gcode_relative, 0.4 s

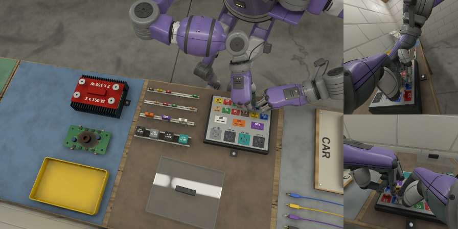R 408 242 49, -10 47 -88, 97 23 1, 0, tips 15 35 125, 16 55 126, 6 44 67, -10 41 59. L 399 260 68, 14 -32 -94, -61 72 -34, 0, tips 21 -44 80, 17 -47 124, 6 -43 74, -10 -40 66. Base. Camera 800 256 827, -27 -28 -92, -54 84 -9

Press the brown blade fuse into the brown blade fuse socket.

T1 G91 G1 X17.7 Y-57.9 Z14.0 A0.0 B0.0 C0.0 S6.3
T1 M100 (thumb) -0.2 -5.4 0.3
T1 M100 (index) -1.1 5.4 -0.1
T1 M100 (middle) 0.0 0.1 2.0
T1 M100 (ring) 0.0 -1.0 4.9
T2 G91 G1 X-1.4 Y3.2 Z7.0
T2 M100 (index) 0.1 1.5 -0.7
